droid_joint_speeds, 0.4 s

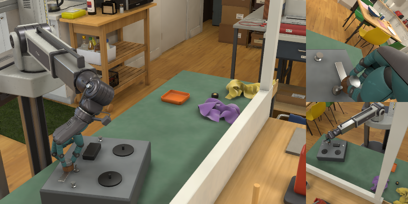R joints 36 88 163 -41 -91 94, 504 -481 120, -4 -5 -100, -63 -77 7, 14, tips 16 34 120, 25 64 123, 4 61 121, -8 28 66, -17 31 57. Torso joints 713. Base. Camera 1106 -1296 777, -33 84 -43, 93 36 -1

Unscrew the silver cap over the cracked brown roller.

[0.02, -0.01, -0.070, 0.00, 0.39, -0.44, 1.00, 0.000, 0.000, 0.000, 0.001, -0.003, -0.002, 0.000, 0.000, 0.000, 0.000, 0.000, 0.000, 0.000, 0.000, 0.000, 0.000, 0.000, 0.000, 0.000]
